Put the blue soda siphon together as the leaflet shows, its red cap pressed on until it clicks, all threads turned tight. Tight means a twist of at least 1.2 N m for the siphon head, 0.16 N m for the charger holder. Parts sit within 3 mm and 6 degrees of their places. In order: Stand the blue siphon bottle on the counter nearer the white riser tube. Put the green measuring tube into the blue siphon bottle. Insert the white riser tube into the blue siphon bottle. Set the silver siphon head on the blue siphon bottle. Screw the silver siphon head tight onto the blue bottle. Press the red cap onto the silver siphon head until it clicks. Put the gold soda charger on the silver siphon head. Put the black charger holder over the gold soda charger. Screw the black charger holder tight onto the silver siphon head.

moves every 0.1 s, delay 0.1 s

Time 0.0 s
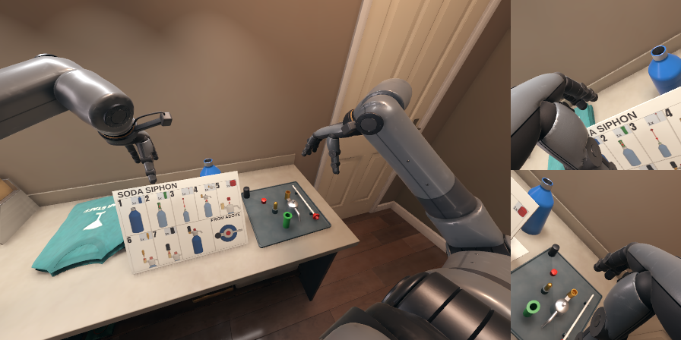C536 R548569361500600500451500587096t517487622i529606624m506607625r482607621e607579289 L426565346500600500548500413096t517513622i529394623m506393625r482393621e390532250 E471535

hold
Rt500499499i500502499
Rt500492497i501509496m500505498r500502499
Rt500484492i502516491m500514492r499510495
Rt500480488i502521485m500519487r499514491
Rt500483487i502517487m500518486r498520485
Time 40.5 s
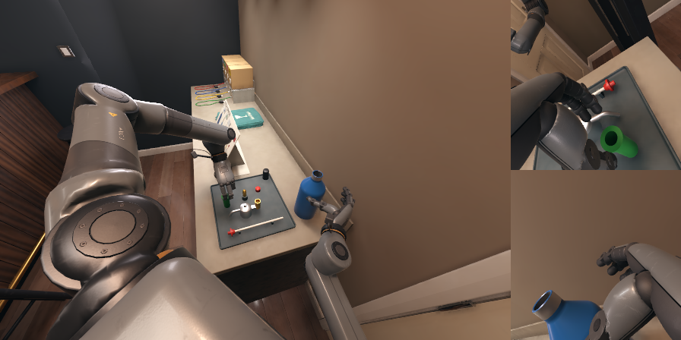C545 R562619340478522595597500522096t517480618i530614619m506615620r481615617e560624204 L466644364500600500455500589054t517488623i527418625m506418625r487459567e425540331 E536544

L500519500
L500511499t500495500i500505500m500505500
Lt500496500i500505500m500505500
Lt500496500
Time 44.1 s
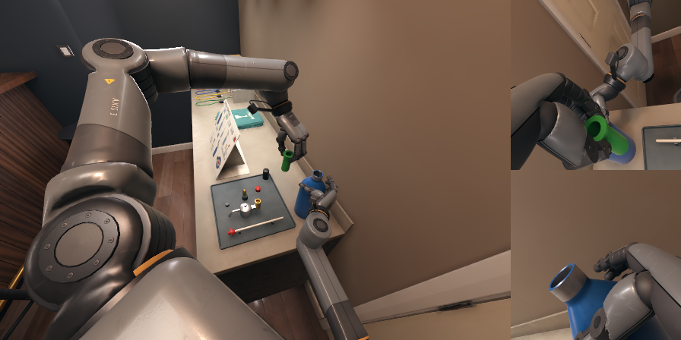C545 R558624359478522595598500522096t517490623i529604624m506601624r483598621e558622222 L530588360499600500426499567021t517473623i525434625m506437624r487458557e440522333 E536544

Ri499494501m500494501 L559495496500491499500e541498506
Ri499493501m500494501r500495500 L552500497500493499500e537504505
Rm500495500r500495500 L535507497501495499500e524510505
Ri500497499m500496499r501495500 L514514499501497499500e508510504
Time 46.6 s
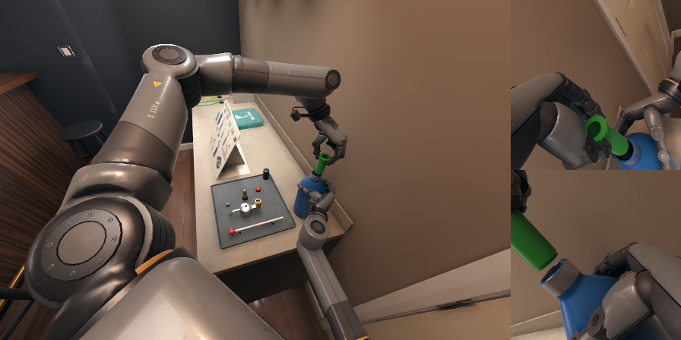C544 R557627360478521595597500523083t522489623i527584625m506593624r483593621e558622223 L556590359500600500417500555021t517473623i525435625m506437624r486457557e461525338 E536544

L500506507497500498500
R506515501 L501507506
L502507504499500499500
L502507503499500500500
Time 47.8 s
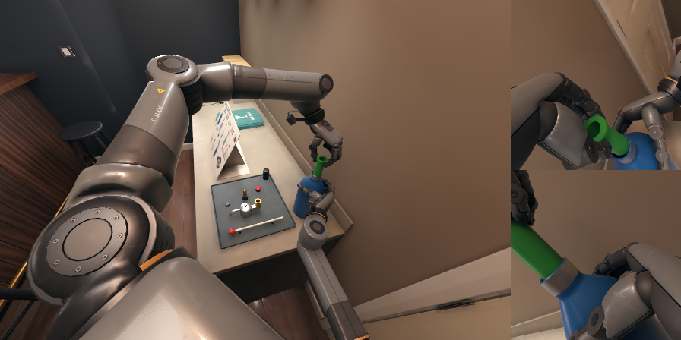C544 R557627360478521595597499523083t523489623i527584625m506593624r483592621e559622224 L556594360503600495417505555021t517474623i525435624m506437624r486457557e461529339 E536544

hold
L502500503
L502499503
hold
hold
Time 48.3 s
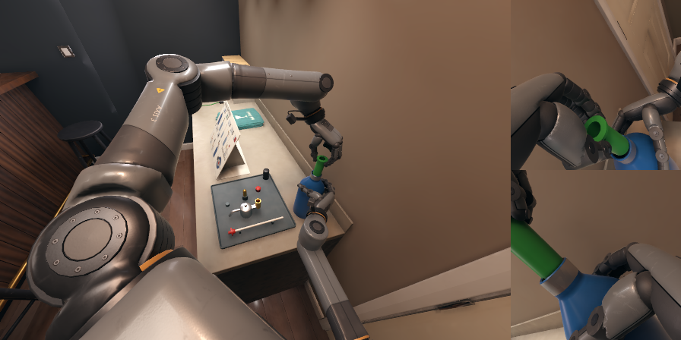C544 R557627360478521595597499523083t523489623i527584625m506593624r483592621e559622224 L556593360503600495417505555021t517474623i525435624m506437624r486457557e461529339 E536544

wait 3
L503502505
L504503506
L504504505
hold
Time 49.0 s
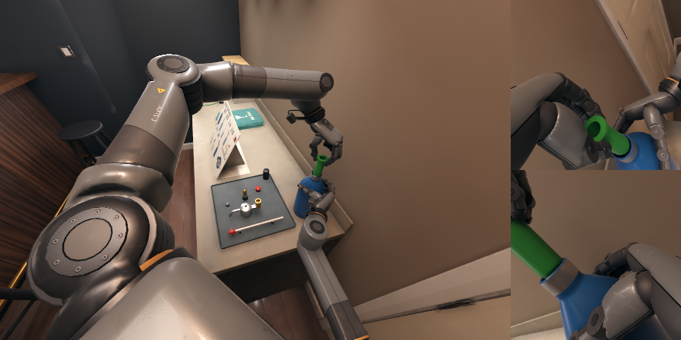C544 R557627360478521595597499523083t523489623i527584625m506593624r483592621e559622224 L556593361503600495417505555021t517474623i525435624m506437624r486457557e461529339 E536544

hold
hold
L501502503501500499500
L500502502503500498500
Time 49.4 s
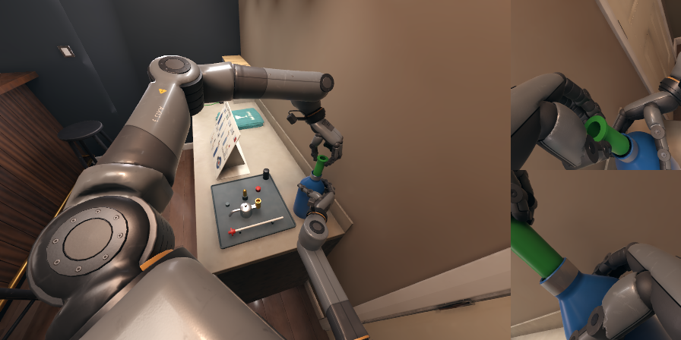C544 R557627360478521595597499523083t523489623i527584625m506593624r483592621e559622224 L556594361503600496417505555021t517474623i525435624m506437624r486457557e461529340 E536544

L500504501
L500506502
L502508504500500500500
L503508504
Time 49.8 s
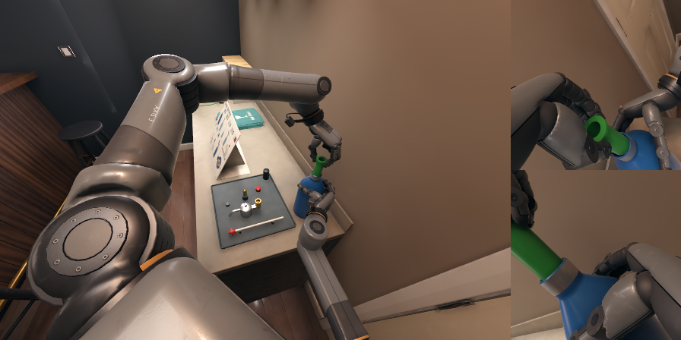C544 R557627360478521595597499523083t523489623i527584625m506593624r483592621e559622224 L555595360505600499417505555021t517474623i525435624m506437624r486457557e459529339 E536544

hold
L502503503
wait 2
L502508503
L502515503
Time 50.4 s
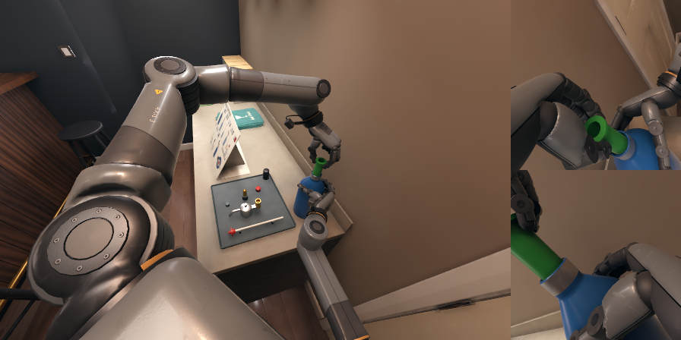C544 R557627360478521595597499523083t523489623i527584625m506593624r483592621e559622224 L555596360505600499417505555021t517474623i525435624m506437624r486457557e459530340 E536544

L502520503
L502521504e504504501
L502519503500500501500e505503501
L503513503t502491498i499507498m500503499
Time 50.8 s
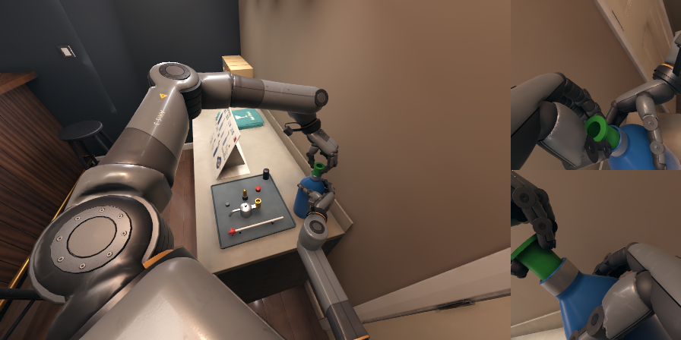C544 R557627360478521595597499523083t523489623i527584625m506593624r483592621e559622224 L555603360505600499417505555021t517474623i525435624m506437624r486457557e460532340 E536544

L502509503t501497500i500502500m500501500
L502505503t500501500i500499500m500499500
L502505503t500501500i500499500m500498500
L502506503t500501500i500498500m500497500
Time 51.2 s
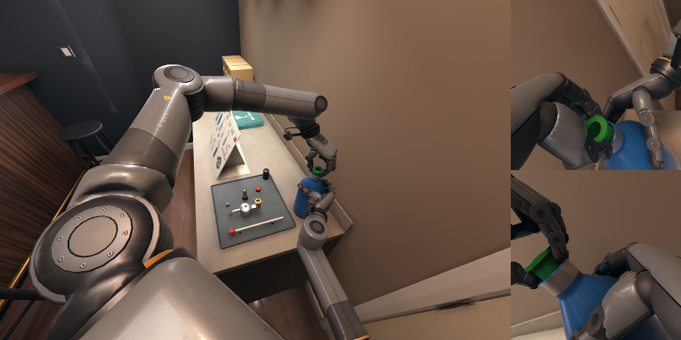C544 R557628360478521595597499523083t523490623i527584625m506593624r483592621e559622224 L556606360505600499417504555023t517475624i525434625m506437624r486457557e461533341 E536544

L502508503t500502500i500498500m500496501
L502508503t500505500i501493500m500491501r500501501
L502508503t500512500i501487500m500482502r500501505
Lt500513500m500478502r500503507
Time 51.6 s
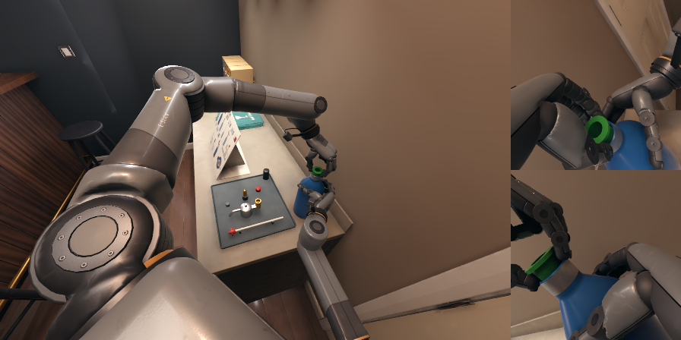C544 R557628360478521595597499523083t523490623i527584625m506593624r483592621e559622224 L556607360505600499417505555028t517478624i525431625m506436623r486457557e461534341 E536544

Lt500507500i501494500m500477503r500502507
Lt500501500m500493501r500501505
L502500504t500497500m500503500r500500503
L502490504m500507500
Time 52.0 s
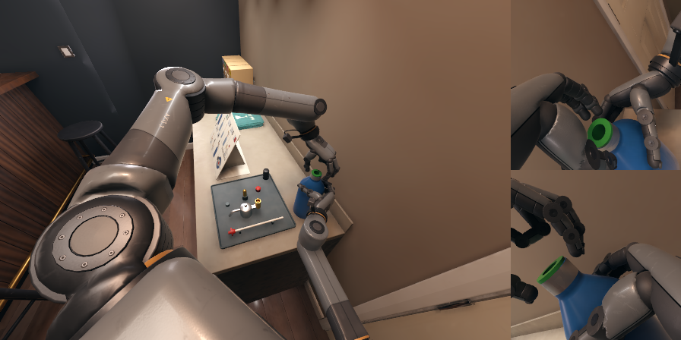C544 R557627360478521595597499523083t523489623i527584625m506593624r483592621e559622224 L555608360504600499417504555054t517488624i526421625m506414625r487460565e461534341 E536544

L500480502t500503500i500496500m500501500r500500501
L487479497500502500500t500509500i501491500m500493500
L472483492500505501500t500515500i501486500m500486500e472485494
L458492488499507501500t500517500i501485500m500483500e463488492
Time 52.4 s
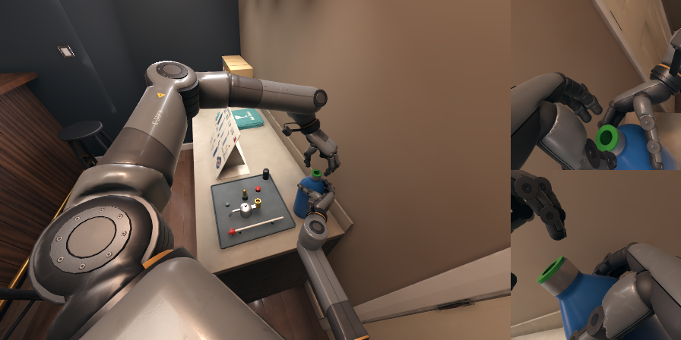C544 R557627360478521595597499523083t523489623i527584625m506593624r483592621e558622224 L553601359505600499417504556055t517489624i527417625m506417625r487460566e457531340 E536544

L449502484499508501500t500517498i502483499m500482499e455493489
L446512483499509501500e455498487
L447519483499509502500t500506499m500494500e459501486
L451528484499509502500t500503500m500498500e466504487
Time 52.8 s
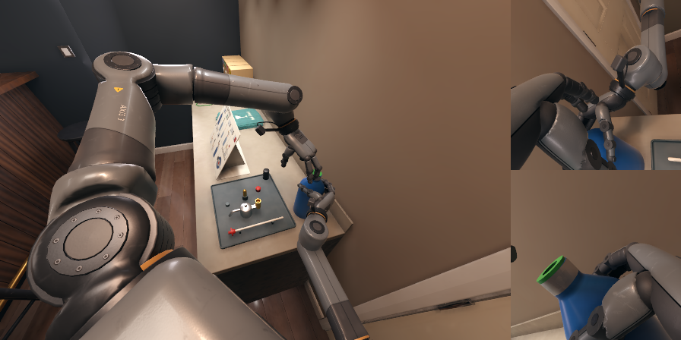C544 R558627360478521595597499523083t523490623i527584625m506593624r483592621e559622224 L528601350504600499426503567096t517509622i529396624m506396624r487460566e434527333 E536544

L454534485500509501500
L456538485500509501500
L456540486499509502500
L457539487499509502500
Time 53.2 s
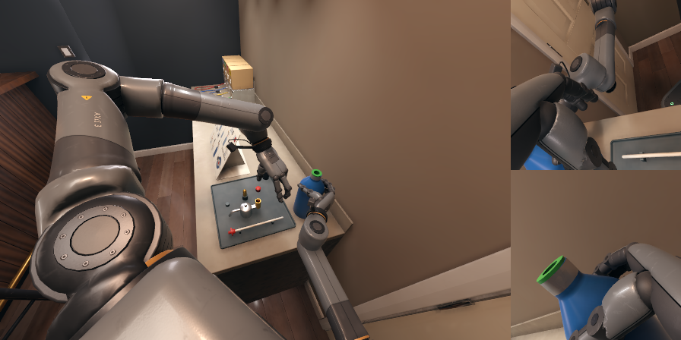C544 R557627360478521595597499523083t523490623i527584625m506593624r483592621e559622224 L509613343503600500434502575096t517511622i529395624m506395624r487460566e424530329 E536544

L458539486500508501500
L458539486500508501500
L459538487500508501500
L465535488500508501500
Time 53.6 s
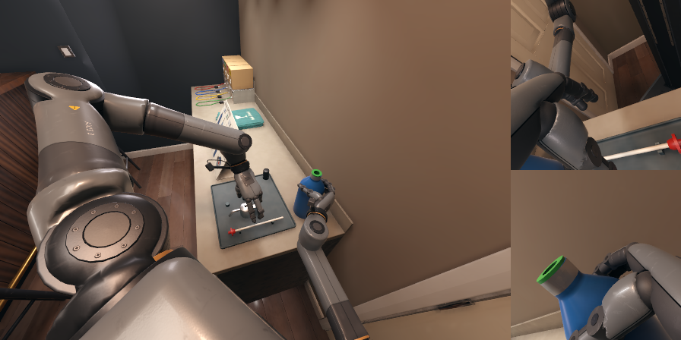C544 R557627360478521595597499523083t523490623i527584625m506593624r483592621e559622224 L490630336501600500444501583096t517511622i529395624m506395624r487460566e416533324 E536544

L473531491500506501500
L486525497500504501500e505503505
L496519501e509502508
L502510503e505504505
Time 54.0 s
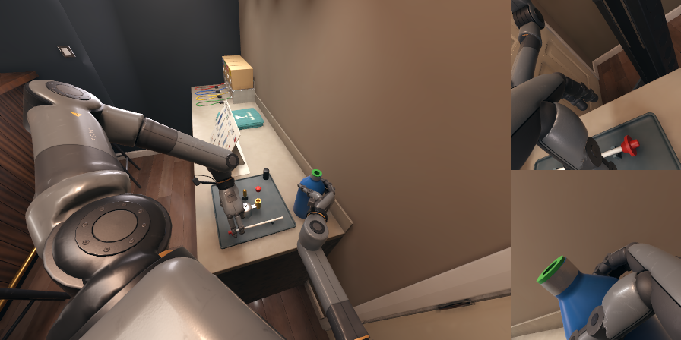C544 R558627360478521595597499523083t523490623i527584625m506593624r483592621e559622224 L477644331501600500453501588096t517511622i529395624m506395624r487460566e416535324 E536544

hold
L502501503
hold
hold
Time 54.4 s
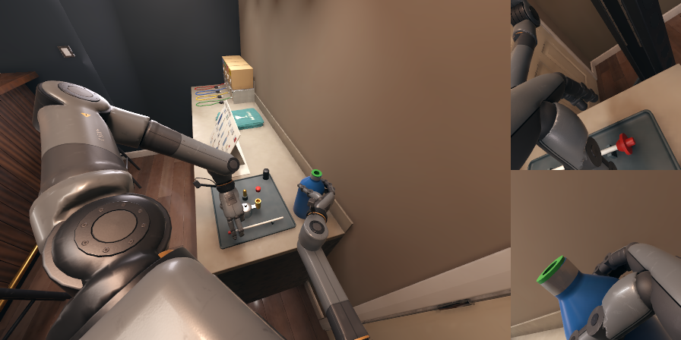C544 R557628360478521595597499523083t523490623i527584625m506593624r483592621e559622224 L477646331500600500453500588096t517511622i529395624m506395624r487460566e416536325 E536544

hold
hold
L501500502
hold
hold
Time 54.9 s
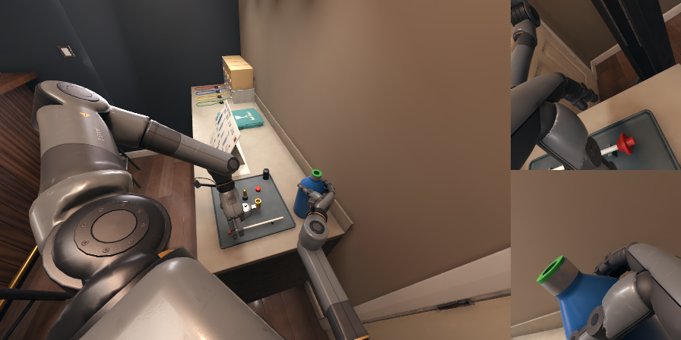C544 R557628360478521595597499523083t523490623i527584625m506593624r483592621e559622224 L477646331500600500452500588096t517511622i529395624m506395624r487460566e416536324 E536544

hold
Lm500501500
L502501503m500515500
Lt500501500m500546485
Li500499500m500554466
Lt500501500m500544454
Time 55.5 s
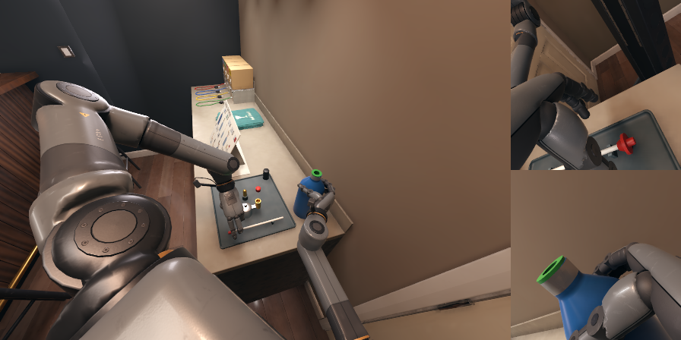C544 R557628360478521595597499523083t523490623i527584625m506593624r483592621e559622224 L477646331500600500452500588085t517512622i529395624m506426619r487460566e416536324 E536544

Lt500501500m500519464
hold
Lm500501494
hold
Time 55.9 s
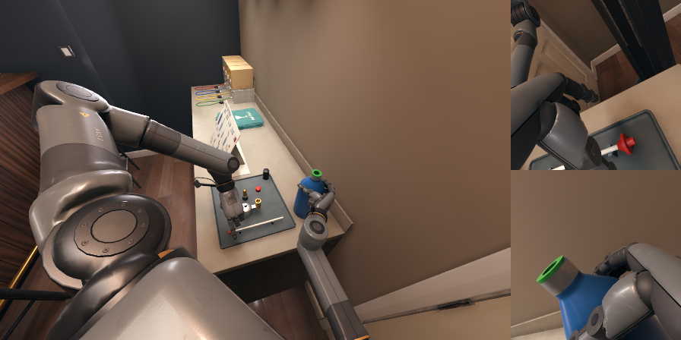C544 R557628360478521595597499523083t523490623i527584625m506593624r483592621e559622224 L477646331500600500453500588071t517513622i529396624m506456576r487460566e416536324 E536544

L502503502t500493502i499506501
L502505502t500487502i499511501
L501508503500501501500t500485501i499511500
L501510503i499508499
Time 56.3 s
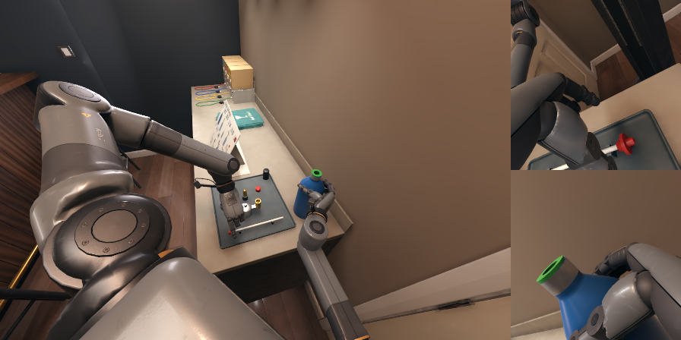C544 R557628360478521595597499523083t523490623i527584625m506593624r483592621e559622224 L477647331500600500453500588059t516506623i528405626m506456575r487460566e416536325 E536544

L501511502i499507499
L501512501i499511500
L501513502t500499498i500505500
L501513503500501500500t500493500i500505500
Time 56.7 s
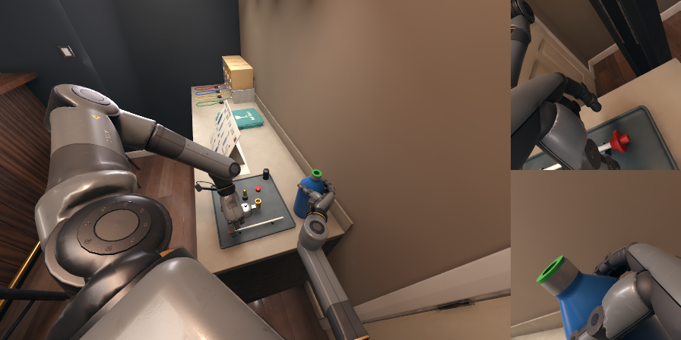C544 R557628360478521595597499523083t523490623i527584625m506593624r483592621e559622224 L476652331500600500453500588043t517496623i527417625m506456575r487460566e418539327 E536544

L502513502t500495500i500503500
L502512502t500496500
L502512502t500498500
L501512503t500497500
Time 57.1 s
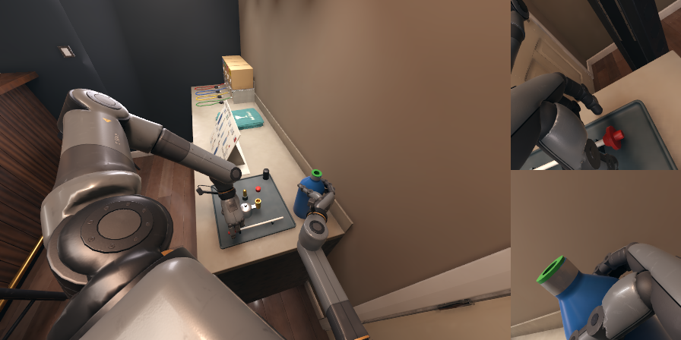C544 R557628360478521595597499523083t523490623i527584625m506593624r483592621e559622224 L476657331500600500454500589037t517491624i527419625m506456575r487460566e420541329 E536544

L501512503
L502511502t500499500i500503500m500500499
L502510502t500496500i499507499m500500498r500500499
L502509502t500499500i500501500m500500499r500500501
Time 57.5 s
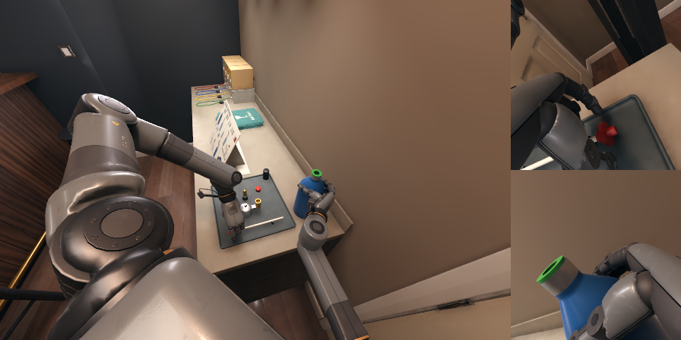C544 R557628360478521595597499523083t523490623i527584625m506593624r483592621e559622224 L476661330500600500454500589034t517489624i526421625m506456575r487460566e422543330 E536544

L501507503t500494500i500505500m500500499r500500499
L501505503t500499500i500501500m500500501r500500501
L502504502t500496500i500502500
Li500503500
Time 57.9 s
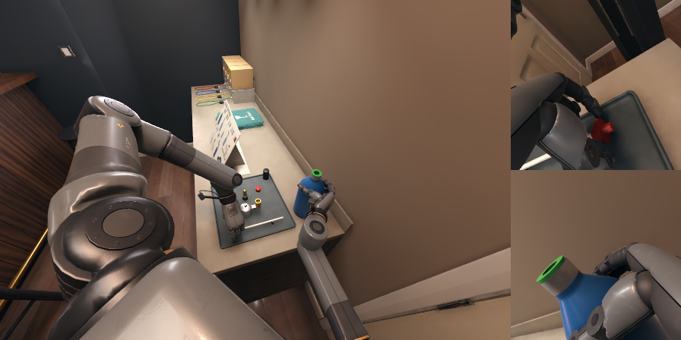C544 R557628360478521595597499523083t523490623i527584625m506593624r483592621e559622224 L476664331500600500454500589028t517485624i526426625m506456574r487460566e423545331 E536544

Lt500492499i499508499m500500498r500500498
Lt500499500i500501500m500501500r500500499
Li500497500m500500501r500499500
Lt500502500m500500501r500500501
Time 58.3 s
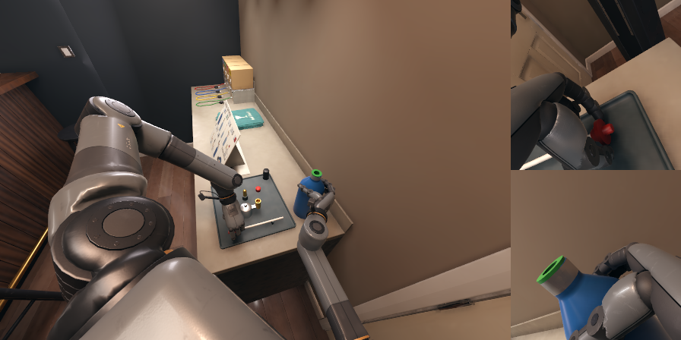C544 R557628360478521595597499523083t523490623i527584625m506593624r483592621e559622224 L476664331500600500454500589021t517480623i526430625m506456574r487460566e423545331 E536544

hold
L501501502
hold
hold
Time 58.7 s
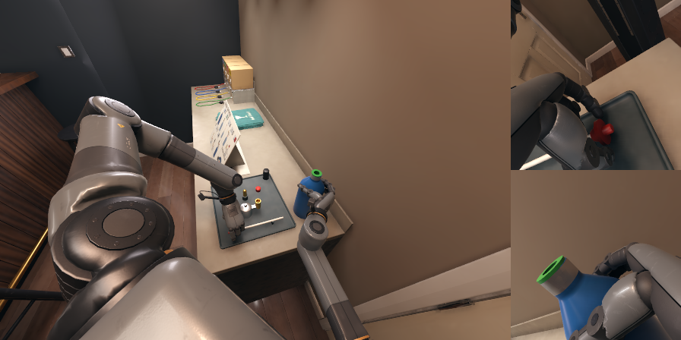C544 R557628360478521595597499523083t523490623i527584625m506593624r483592621e559622224 L476664330500600500454500589025t517482623i526425625m506456575r487460567e423545331 E536544

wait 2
Lt500495500i500504500
hold
Lt500495500i500504500
Lt500496500i500504500
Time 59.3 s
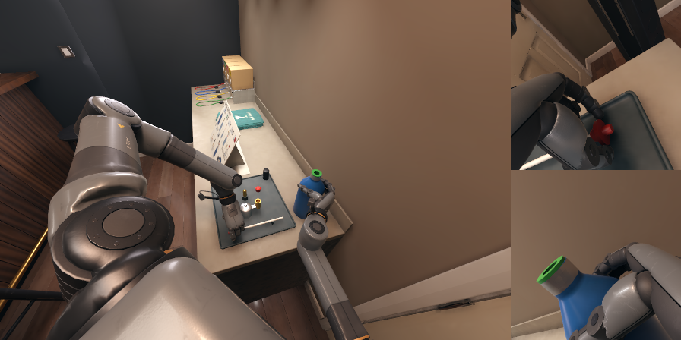C544 R557628360478521595597499523083t523490623i527584625m506593624r483592621e559622224 L476664330500600500454500589020t517479623i526428625m506456575r487460567e423545331 E536544

Li500504500
Lt500497500i500504500
Li500503499
Lt500492498i499508498m500500497r500500497
Lt501488497i499512496
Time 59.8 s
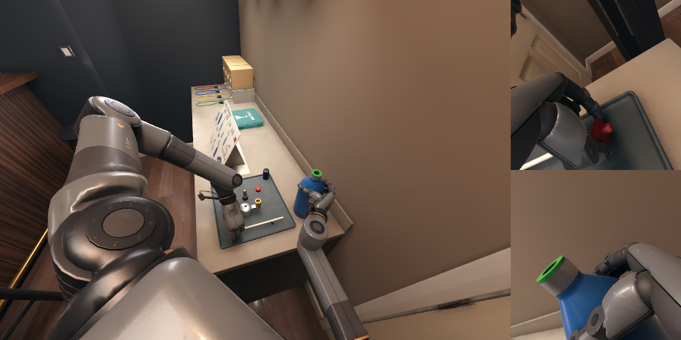C544 R557628360478521595597499523083t523490623i527584625m506593624r483592621e559622224 L476664330500600500454500589016t517476624i526431625m506456575r487460567e423545331 E536544

Li499511497m500500497r500500497
Lt502488498i499512497m500500497r500500497
Lm500500497r500500497
L502495502m500500497r500500497
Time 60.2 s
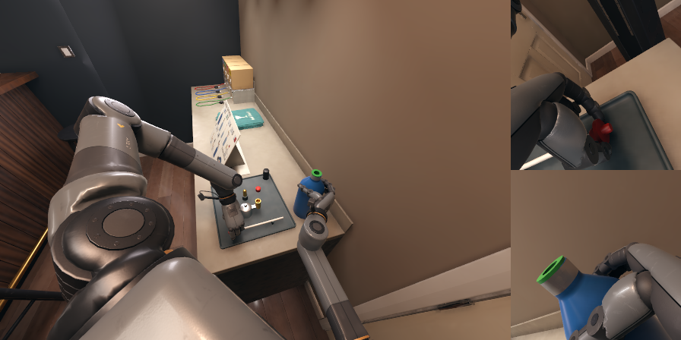C544 R557628360478521595597499523083t523490623i527584625m506593624r483592621e559622224 L476664330500600500454500589014t517475623i525432624m506456571r487460563e423545331 E536544

L502483502t502488497m500500497r500500497e496488496
L502471503499500501500
L503465503m500500497r500499497
L505461505497498501500
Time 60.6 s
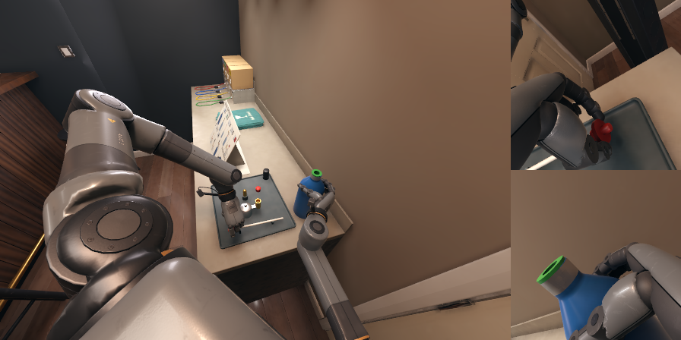C544 R557627360478521595597499523083t523490623i527584625m506593624r483592621e559622224 L476656330500600500454500589014t517475623i525432625m506456567r487460559e420540329 E536544

L509458507494495503500m500500497
L516453510490492505500m500499498r500499499
L523446514485488508500
L528443516482485510500
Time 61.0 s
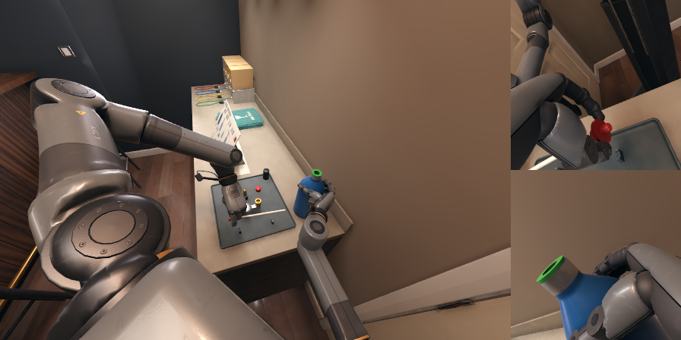C544 R558627360478521595597499523083t523490623i527584625m506593624r483592621e559622224 L480637332496600492448505585014t516474623i525432625m506456564r487459557e416534324 E536544

L530443516481484510500e515492509
L530442517481484510500e517492510
L529442517481484510500e517492509
L527447516481484509500e515494508
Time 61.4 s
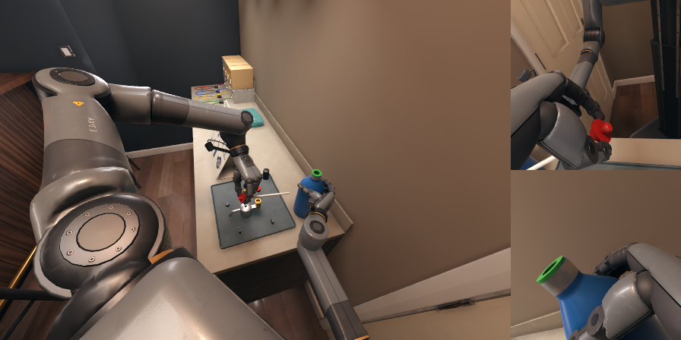C544 R557627360478521595597499523083t523490623i527584625m506593624r483592621e559622224 L491610337487593464428516568014t516474623i525432625m506455564r487458557e421531327 E536544

L524455514484487508500e511498506
L522460513486488507500e504511506
L521461513486488507500e499523506
L520462513486488507500e500524506
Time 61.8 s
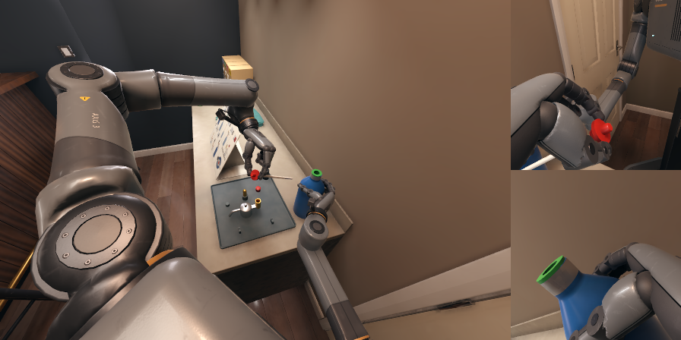C544 R557627360478521595597499523083t523490623i527584625m506593624r483592621e558622224 L500588341487580441414521547014t516474623i525432625m506455564r487458557e425531330 E536544

L521461514485487507500e502524506
L528459516482485509500e508524508
L536457519479482511500e514523510
L543461522476479512500e519519512
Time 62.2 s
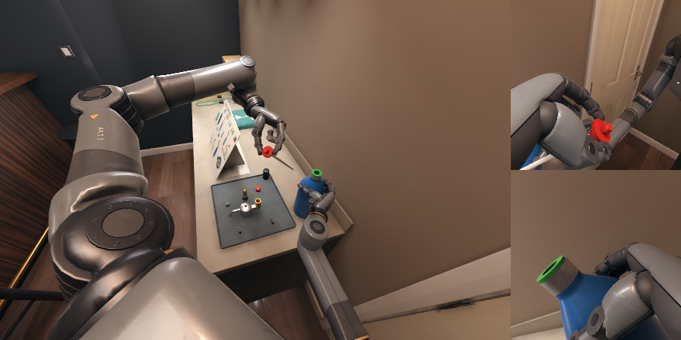C544 R558627360478521595597499523083t523490623i527584625m506593624r483592621e559622224 L510568345492563423405518524014t516474623i525432625m506455564r487458557e427541333 E536544

L546468523475478512500e519516510
L548475523475478513500e519517509
L548480522476479513500e518520507
L545487521479482510500e517521505
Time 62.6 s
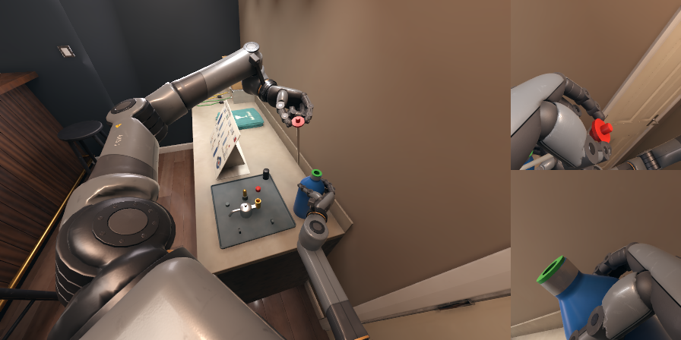C544 R557627360478521595597499523083t523490623i527584625m506593624r483592621e559622224 L529552352511532406401502489014t516474623i525432625m506455564r487458557e435549337 E536544

L540494518485486507500e519518505
L536502516490490506500e521518504
L534507515493493504500e526520504
L529508514495495502500e523516502
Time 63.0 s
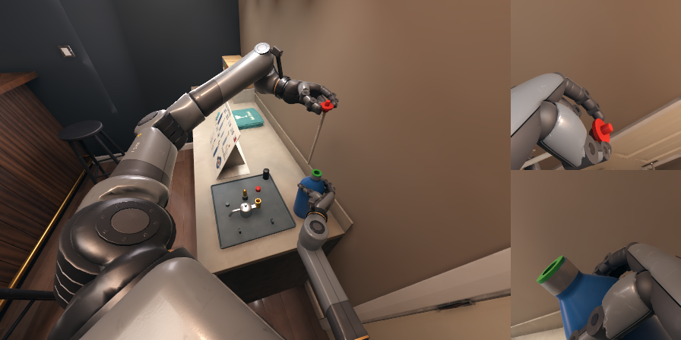C544 R557627360478521595597499523083t523490623i527584625m506593624r483592621e559622224 L546546359528511405406485470014t516474623i525432625m506455564r487458557e445557340 E536544

L524508511496497502500e520511501
L515506508498498502500e512507500
hold
hold
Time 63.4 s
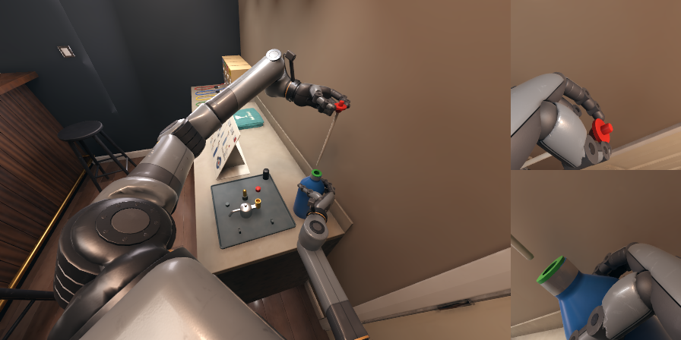C544 R557627360478521595597499523083t523490623i527584625m506593624r483592621e558622224 L555548363532506406408481467014t516474623i525432625m506455564r487458557e453563340 E536544

Lt504488498i499512497m500500499r500499499
hold
hold
hold
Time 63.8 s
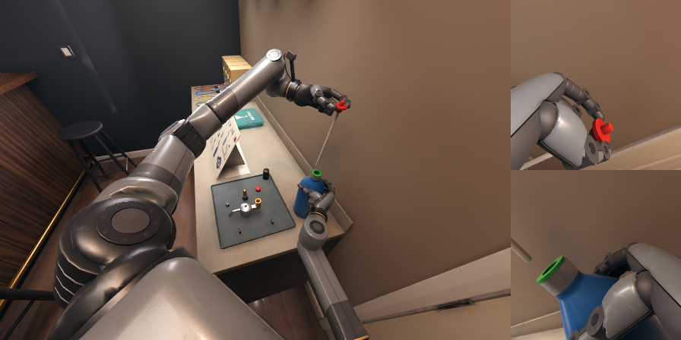C544 R557627360478521595597499523083t523490623i527584625m506593624r483592621e559622224 L555548363533507406408481466015t517475623i525432625m506455563r486457556e453563341 E536544

L503503505
hold
L503503504
hold
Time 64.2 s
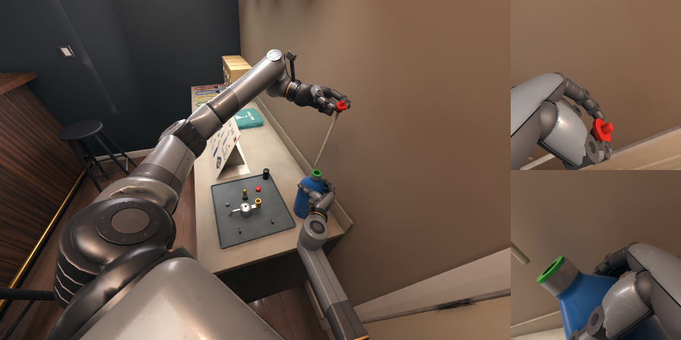C544 R557627360478521595597499523083t523490623i527584625m506593624r483592621e558622224 L555549363533507406408481466015t518475624i525432625m506455563r486457556e454563341 E536544

hold
L503503503
L504504502
L504505500
L505505499t501488497
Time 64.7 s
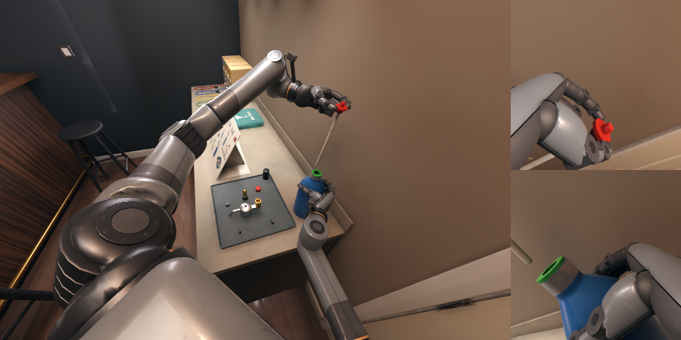C544 R557627360478521595597499523083t523490623i527584625m506593624r483592621e558622224 L556549362533507406408481466015t518475624i525432625m506455563r486457556e454563340 E536544

L505505500
L505506500
L504506500
L504505499
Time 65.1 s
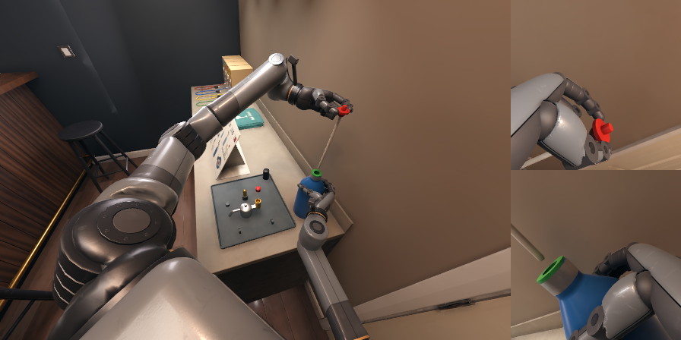C544 R557627360478521595597499523083t523490623i527584625m506593624r483592621e558622224 L557551361533507406408481466014t516474623i525432625m506455563r486457556e453564340 E536544

L505505499
L504506500
L503507502
L502507504
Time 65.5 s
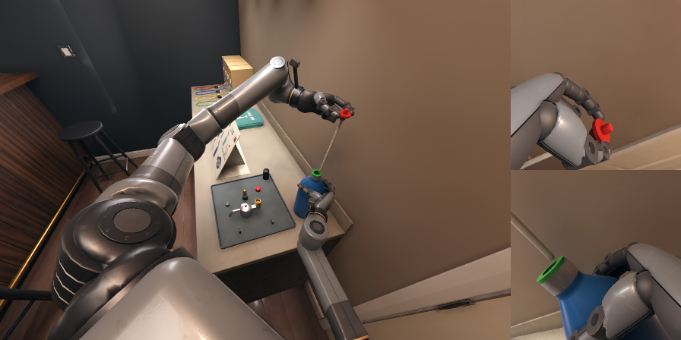C544 R557627360478521595597499523083t523490623i527584625m506593624r483592621e558622224 L557552359533507406408481466014t516474623i525432625m506455563r486457556e452565340 E536544

L502508504
L502508504
L503502504
hold
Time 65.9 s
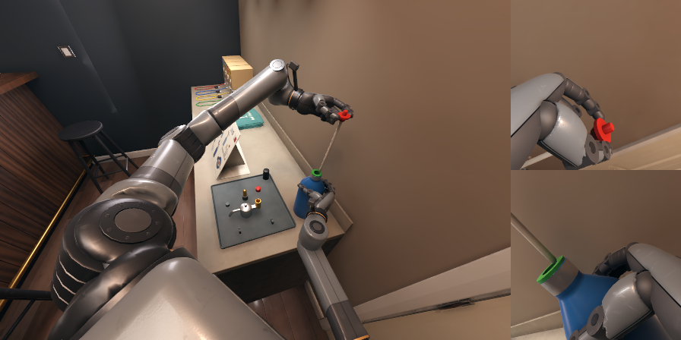C544 R558627360478521595597499523083t523490623i527584625m506593624r483592621e559622224 L557554359533506406408481466015t517475624i525432625m506455563r486457556e452566340 E536544

L503502504
hold
hold
hold
L502500504
